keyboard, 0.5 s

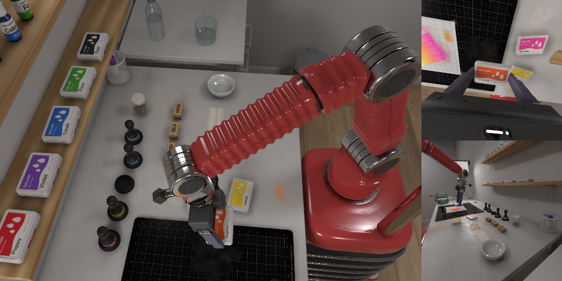R 17 850 315, 26 97 -2, 8 0 100, 98. Camera 975, -1 83 55, 100 1 0

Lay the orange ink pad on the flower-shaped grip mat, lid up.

> a16 f14 s29 x10
